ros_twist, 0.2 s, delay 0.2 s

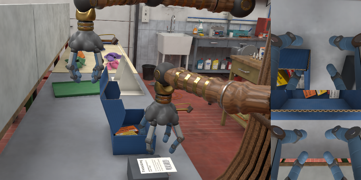R 835 31 280, 0 0 -100, 70 72 0, 63, tips 0 -41 178, 42 0 179, 0 41 178, -41 0 179. L 554 173 54, 0 0 -100, -75 66 0, 88, tips 0 54 179, 53 0 179, 0 -53 179, -54 0 179. Base. Camera 782 987 558, -14 -93 -33, -99 13 6

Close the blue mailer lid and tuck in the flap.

right_twist: {linear: {x: 0.000, y: 0.000, z: 0.000}, angular: {x: 0.00, y: 0.00, z: 0.00}}
right_gripper: {position: 0.063}
right_thumb: {thumb_x: 0.000, thumb_y: 0.000, thumb_z: 0.000}
right_index: {index_x: 0.000, index_y: 0.000, index_z: 0.000}
right_middle: {middle_x: 0.000, middle_y: 0.000, middle_z: 0.000}
right_ring: {ring_x: 0.000, ring_y: 0.000, ring_z: 0.000}
left_twist: {linear: {x: 0.001, y: -0.008, z: -0.046}, angular: {x: 0.00, y: 0.00, z: 0.00}}
left_gripper: {position: 0.088}
left_thumb: {thumb_x: 0.000, thumb_y: 0.000, thumb_z: 0.000}
left_index: {index_x: 0.000, index_y: 0.000, index_z: 0.000}
left_middle: {middle_x: 0.000, middle_y: 0.000, middle_z: 0.000}
left_ring: {ring_x: 0.000, ring_y: 0.000, ring_z: 0.000}
cmd_vel: {linear: {x: 0.000, y: 0.000}, angular: {z: 0.00}}
